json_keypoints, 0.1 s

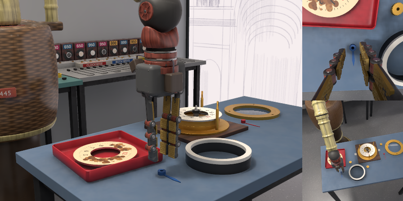R 683 261 56, -1 0 -100, -26 96 1, 30. Camera 1341 -67 334, -88 41 -23, 43 90 -1
{"arm": {"points": [684.3, 260.9, 176.2, 690.1, 236.9, 56.1, 676.8, 285.6, 56.4]}}

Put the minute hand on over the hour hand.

{"arm": {"points": [684.7, 261.7, 167.4, 691.7, 237.4, 47.4, 678.4, 286.1, 47.4]}}
